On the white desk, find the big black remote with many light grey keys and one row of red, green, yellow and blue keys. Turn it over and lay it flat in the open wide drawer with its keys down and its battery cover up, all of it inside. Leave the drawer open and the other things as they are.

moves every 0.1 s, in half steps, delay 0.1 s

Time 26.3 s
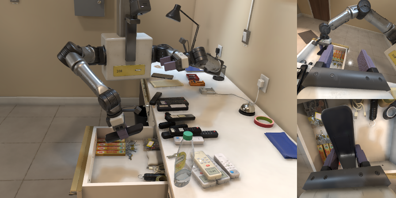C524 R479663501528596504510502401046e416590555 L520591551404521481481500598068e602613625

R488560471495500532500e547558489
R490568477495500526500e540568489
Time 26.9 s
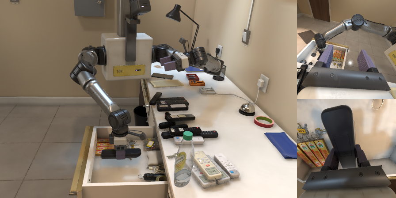C524 R476684495502600500509500400046e426609553 L520591551404521481481500598068e602613625

R500552500500500503500
R499534498
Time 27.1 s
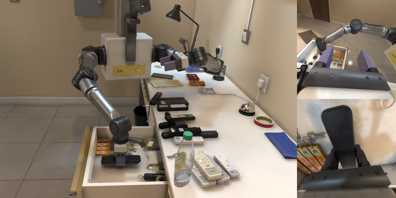C524 R476694495500600500509500400046e428617554 L520591551404521481481500598068e602613625

R502520499
R500512500
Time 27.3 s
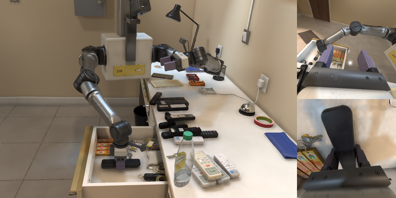C524 R476697495500600500509500400046e429619554 L520591551404521481481500598068e602613625

R500506500
L500500500
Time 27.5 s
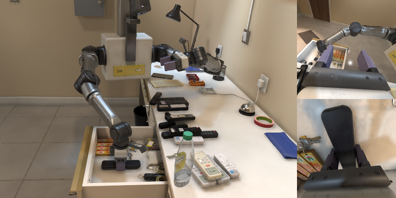C524 R476697495500600500509500400046e430619554 L520591551404521481481500598068e602613625

hold
hold
R498506501500500500518
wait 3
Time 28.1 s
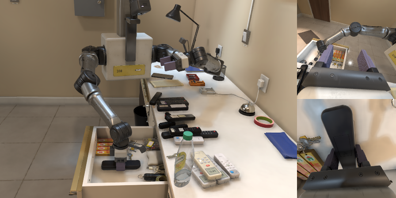C524 R476697495500600500509500400050e430619554 L520591551404521481481500598068e602613625

hold
hold
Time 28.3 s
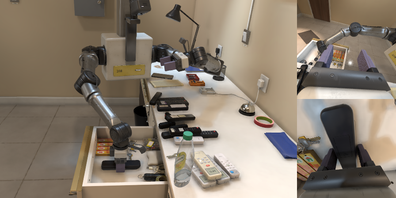C524 R476698495500600500509500400063e430620554 L520591551404521481481500598068e602613625

hold
hold
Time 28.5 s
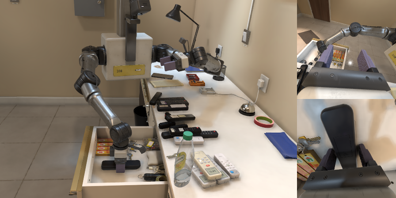C524 R476698495500600500509500400064e430620554 L520591551404521481481500598068e602613625

R500494500
R500484500
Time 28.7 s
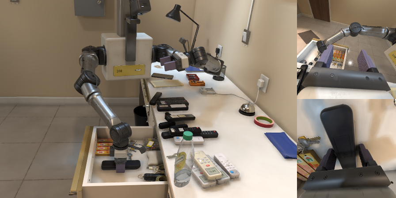C524 R476698495500600500509500400064e429619554 L520591551404521481481500598068e602613625

R500468500
R500448500
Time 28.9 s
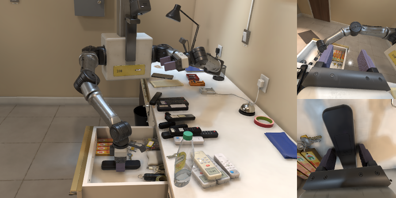C524 R476694495500600500509500400064e428617554 L520591551404521481481500598068e602613625

R500430500
R500418500
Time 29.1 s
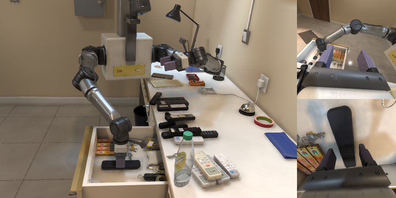C524 R476687495500600500509500400064e426612553 L520591551404521481481500598068e602613625

R500412500
R502412499
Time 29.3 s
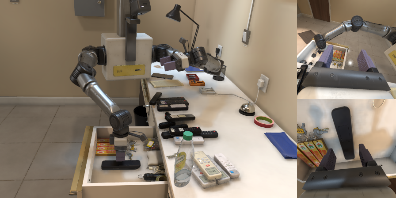C524 R476677495500600500509500400064e424606553 L520591551404521481481500598068e602613625

R500424500
R500444500
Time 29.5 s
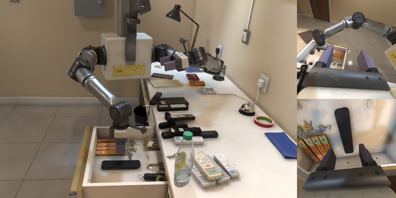C524 R476669495500600500509500400064e423601553 L520591551404521481481500598068e602613625

R500466500
hold
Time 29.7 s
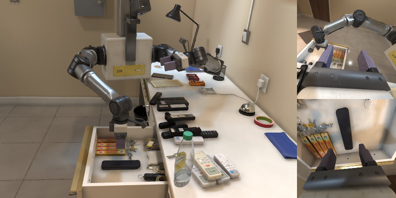C524 R476665495500600500509500400064e423599553 L520591551404521481481500598068e602613625

hold
hold
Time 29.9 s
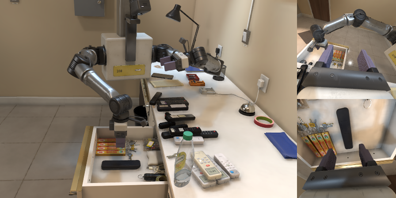C524 R476664495500600500509500400064e423599554 L520591551404521481481500598068e602613625

R500500500
hold
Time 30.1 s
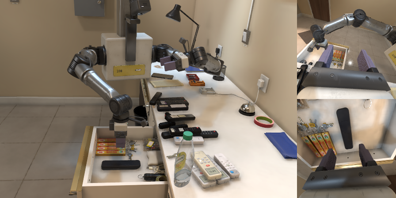C524 R476664495500600500509500400064e423599554 L520591551404521481481500598068e602613625

hold
hold
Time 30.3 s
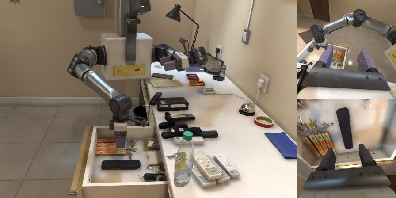C524 R476664495500600500509500400064e423599554 L520591551404521481481500598068e602613625

hold
hold
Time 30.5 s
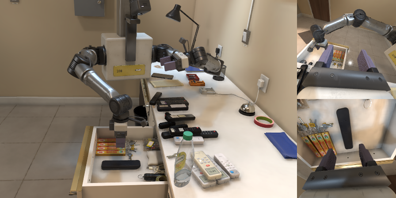C524 R476664495500600500509500400064e423599554 L520591551404521481481500598068e602613625

done
